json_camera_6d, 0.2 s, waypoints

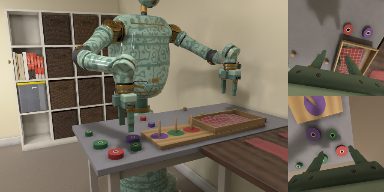R -65 106 864, 2 98 19, 43 17 -89, 78. L 448 -19 1258, 1 98 20, 44 17 -88, 62. Base. Camera 1155, -2 -98 -20
{"right": {"position": [-0.065, 0.106, 0.864], "rotation": [0.904, -0.096, 0.418, 0.428, 0.165, -0.888], "gripper": 0.078}, "left": {"position": [0.448, -0.019, 1.258], "rotation": [0.899, -0.098, 0.428, 0.439, 0.170, -0.882], "gripper": 0.062}, "base": [0.000, 0.000, 0.000]}

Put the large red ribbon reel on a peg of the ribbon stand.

{"right": {"position": [-0.102, 0.132, 0.838], "rotation": [0.908, -0.093, 0.409, 0.419, 0.164, -0.893], "gripper": 0.078}, "left": {"position": [0.448, -0.019, 1.258], "rotation": [0.902, -0.095, 0.421, 0.431, 0.177, -0.885], "gripper": 0.062}, "base": [0.000, 0.000, -0.001]}
